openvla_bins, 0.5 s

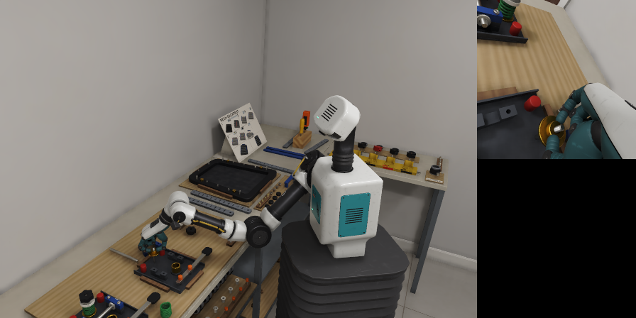R -321 351 1388, -2 91 42, -98 7 -19, 9, tips 19 30 107, 18 63 108, 7 45 63, -10 43 56, -22 42 51. Base. Camera 1773, 2 -91 -42

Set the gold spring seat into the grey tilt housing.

128 138 132 128 128 128 0 128 128 128 128 128 128 128 128 128 128 128 128 128 128 128 128 128 128
